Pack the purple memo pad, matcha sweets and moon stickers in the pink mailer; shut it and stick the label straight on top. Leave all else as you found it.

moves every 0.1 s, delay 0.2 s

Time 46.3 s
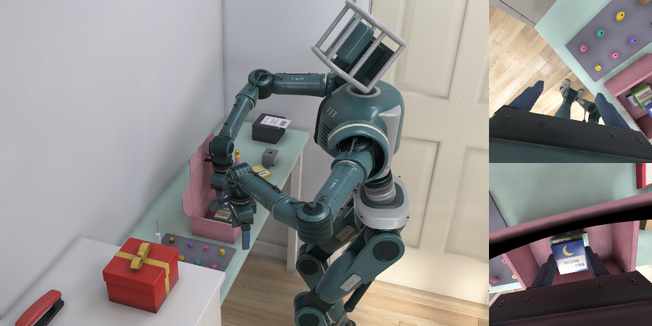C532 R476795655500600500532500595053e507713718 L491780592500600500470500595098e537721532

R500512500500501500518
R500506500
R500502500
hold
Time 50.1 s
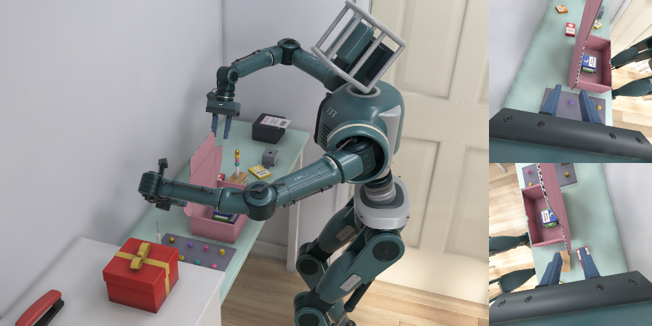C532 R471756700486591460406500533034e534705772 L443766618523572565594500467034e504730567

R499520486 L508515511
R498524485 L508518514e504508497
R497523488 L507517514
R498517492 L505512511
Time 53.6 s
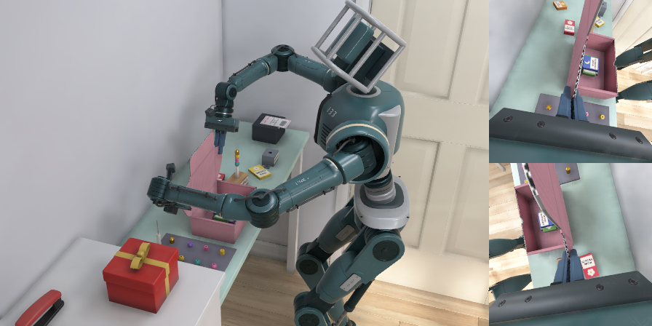C532 R470768692486591460406500533003e529709768 L447775625522572566595500468002e506735565

R507500496500523500500 L509501498500478500500
R507500495500525500500 L510501499500475500500
R506500495500526500500 L510501500500475500500
R505500494500526500500 L510501501500475499500e523493474
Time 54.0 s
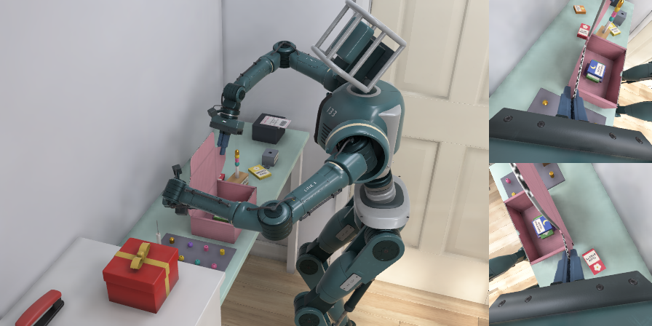C532 R472768691475591466418500558003e530706769 L450775624503572569600501495003e514736554

R505500493500526499500 L511501502500474499500
R504500492500526499500 L510501503499475499500
R503500492500526499500e488492485 L510501504499475499500
R503500491500526499500e486491481 L510500505500475499500
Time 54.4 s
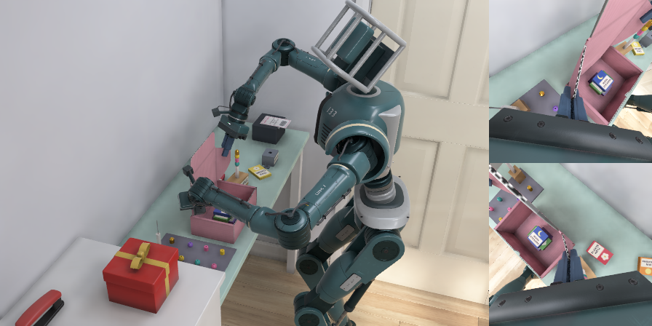C532 R474768689464590477445500583003e529703767 L454775625477572566595501532003e525734543

R502500491500525499500 L510500506500475500500
R502500491500525500500 L508500507500476500500
R501500491500526500500 L507500509500476500500
R500500490500525500500 L507500510500476500500
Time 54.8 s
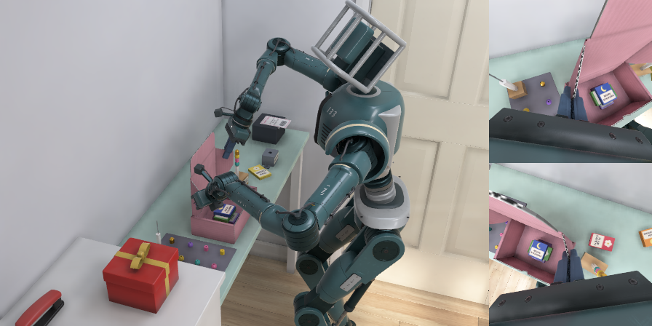C532 R476768686458591491479500598003e524700760 L458775626455572553576501564003e529732539

R499500490500525500500 L506500510500475500500
R499501490500524501500e486497472 L505501510501476501500
R501502490500523503500 L505502510502477503500
R506505489502518510500 L508505507505482509500
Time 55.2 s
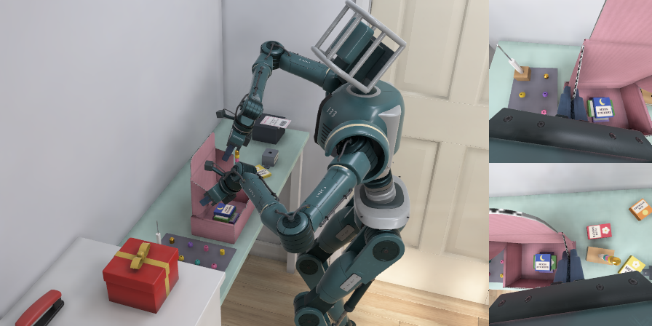C532 R476768683458590508517500599003e518699750 L461775630439572533548501588003e526736542

R512508489505512517500 L511509503508489516500
R517512490507505521500 L512512500509496521500
R518514491508501523500 L511513499509499523500e526521491
R517516492509499523500 L510515499508501523500
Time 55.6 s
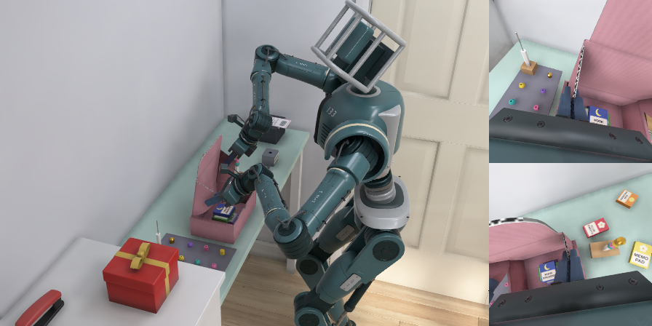C532 R479770679446581523540501592003e513699739 L464777631421557522526499597003e526745547

R515517492509499522500e490519452 L510515499507501522500
R512516493507499518500e493518458 L508513500506501519500
R509513495505499513500 L506510501504502514500
R505508497503499507500 L503506502502502507500
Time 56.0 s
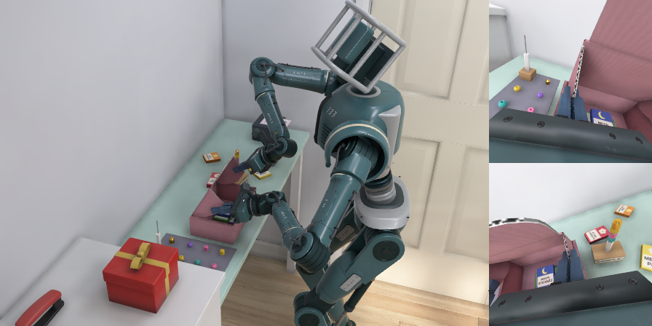C532 R486776677423555531540504592003e508704722 L468783630407526526526496597003e537754544

hold
hold
R500502497501499499513 L501500503499501500490
R501502496
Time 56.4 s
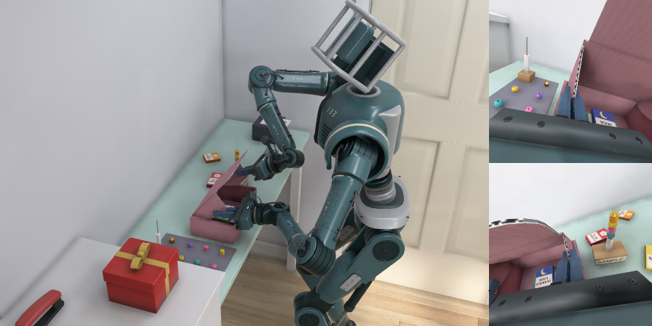C532 R487778676418547532539505592003e507709714 L469785630405516527526495596003e541758545

R506498495 L500500501498503500500
R513492493500499499500 L499500499498503501500
R521481487501495497500 L498501497497503502500
R526472480504490495500e503479488 L497502497496502502500
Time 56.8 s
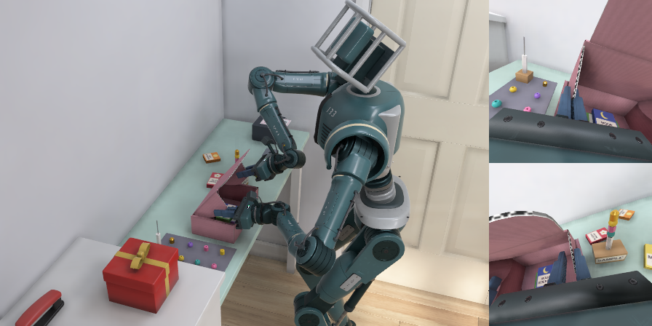C532 R489778675418547532539504592016e507709713 L470785630406516530529496595002e541758544

R522464475506484491500e508457489 L497502497495502501500
R516461473508479487500e511449501 L498502497496501501500
R512460475510476485500e512454515 L498501498498501501500
R510462476509476486540e511465523
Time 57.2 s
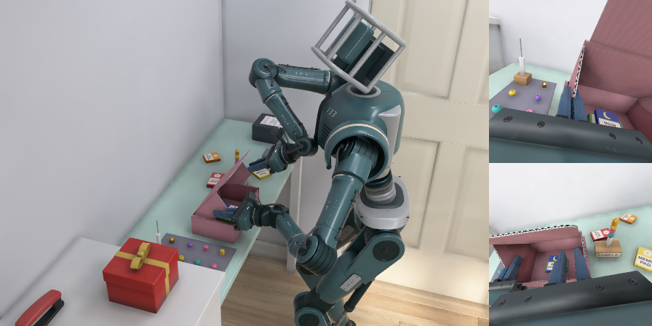C532 R498766667418553521522497597016e509700709 L469785630407516534534500594002e541755542

R505464478509476486540e512471528
R498468482509476486540e512478532
R489473487509476486540
R481478491508476486534
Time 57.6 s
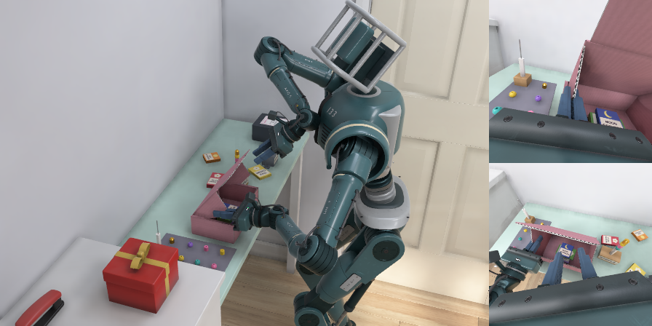C532 R502750657427568502486482597033e514684717 L469785629407516534535501594002e541755542

R475484493508475485500
R473491494508475485500
R471498495509476486500
R471503495509476487500
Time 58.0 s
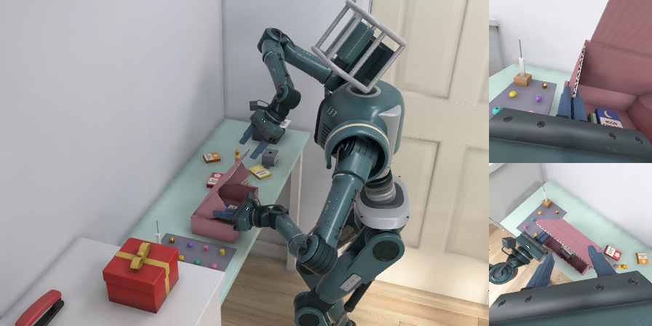C532 R494742653445582488449478583069e517681732 L469785629407516534535501594002e541754542

R471508493509475486500
R471512493508475486500
R473514494508476487500
R477514495507479489500
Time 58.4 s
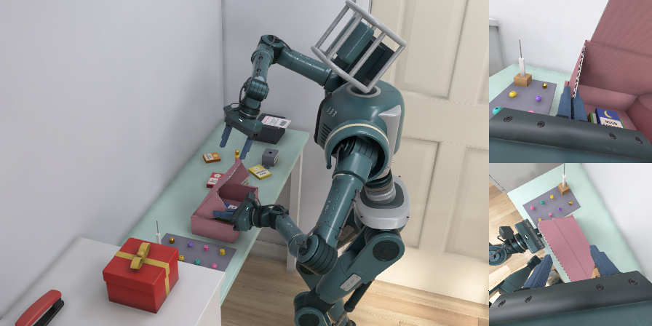C532 R482743651468593484420483558072e515688734 L469785629407516534535501594002e541754542

R487514495505486492500
R497515495503492496500
R507514496
R511513496
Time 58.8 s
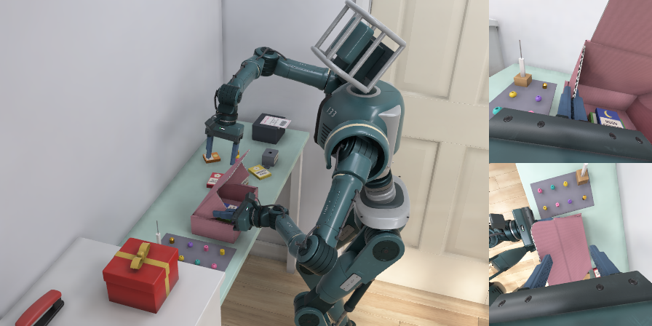C532 R474749648486598486407492535072e510696726 L469785629407516534535501594002e541754542

R512514496e500501501
R512517496 L500500500
R510519497
R507521498
